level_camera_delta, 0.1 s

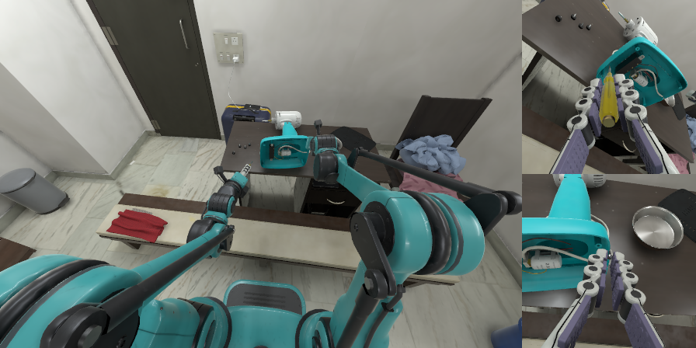R 237 573 664, 10 63 77, 98 6 -18, 6. L -64 579 506, 20 41 89, 57 -79 23, 14. Camera 766, 0 77 64, 100 0 0

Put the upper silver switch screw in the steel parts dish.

R556518536498509498494 L500500500500500500486
